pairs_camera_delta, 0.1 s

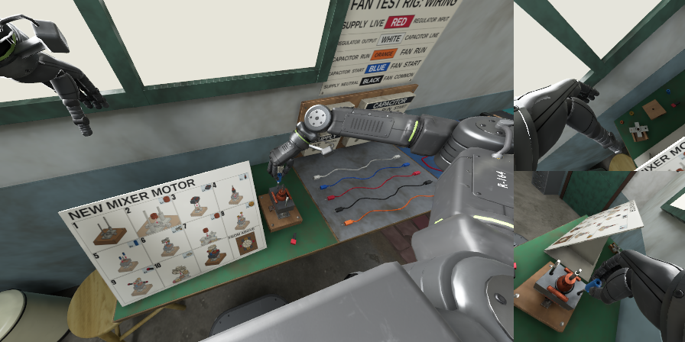R 72 14 549, -2 68 73, -95 21 -22, 7, tips 13 28 104, 20 49 106, 6 47 105, -8 36 47, -18 35 43. L -305 -105 322, 0 67 75, 31 71 -63, 81, tips 13 10 103, 18 -89 104, 3 -90 105, -11 -90 102, -24 -88 86. Base. Camera 1390, 0 -66 -75

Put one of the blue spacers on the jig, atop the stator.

R: position x=+0 y=+5 z=+6 grip=-7 thumb thumb_x=+2 thumb_y=+12 thumb_z=-4 index index_x=-2 index_y=-7 index_z=-3 middle middle_x=+0 middle_y=-4 middle_z=-2 ring ring_x=+0 ring_y=-1 ring_z=+1 little little_x=+0 little_y=+0 little_z=+0 | L: position x=+0 y=+0 z=+0 | base forward=+0 left=+0 turn_left=+0.0
